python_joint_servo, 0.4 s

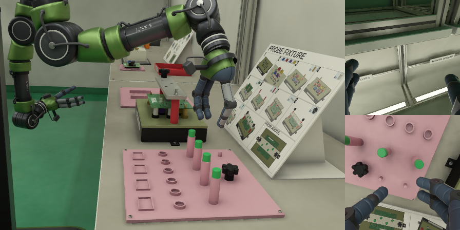R joints 14 11 101 -31 -86 -132, 533 -393 107, 0 1 -100, -39 92 1, 43, tips 0 -31 146, 12 29 146, -12 30 147. L joints -8 -20 22 -113 -108 93, 148 365 -28, 91 27 31, -32 94 14, 126, tips 0 75 145, 12 -74 147, -12 -74 147. Torso joints 709. Base. Camera 312 -1118 325, 17 95 -28, 99 -16 6
right.servo_j([0.250, 0.187, 1.759, -0.533, -1.495, -2.305])
right.gripper.move(0.043)
right.move_thumb(0.000, -0.031, 0.146)
right.move_index(0.012, 0.029, 0.146)
right.move_middle(-0.012, 0.030, 0.147)
left.servo_j([-0.148, -0.344, 0.386, -1.979, -1.882, 1.629])
left.gripper.move(0.126)
left.move_thumb(0.000, 0.075, 0.145)
left.move_index(0.012, -0.074, 0.147)
left.move_middle(-0.012, -0.074, 0.147)
torso.move(0.709)
base.move(0.000, 0.000, 0.000)

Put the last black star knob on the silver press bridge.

right.servo_j([0.410, 0.282, 1.515, -0.519, -1.322, -2.286])
left.servo_j([-0.148, -0.344, 0.384, -1.978, -1.882, 1.630])
base.move(0.000, 0.000, 0.001)
